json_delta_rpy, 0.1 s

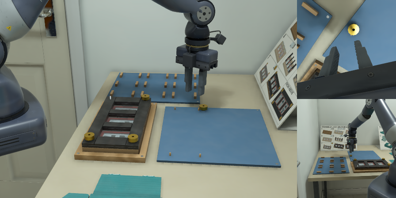R 585 -146 67, -1 1 -100, 32 -95 -1, 33. Base. Camera -37 -962 480, 46 80 -40, 86 -50 -2

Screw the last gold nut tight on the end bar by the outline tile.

{"arm": {"position": {"x": 4.8, "y": -3.4, "z": -4.9}, "rotation": {"roll": 0.1, "pitch": 0.1, "yaw": -1.8}}}
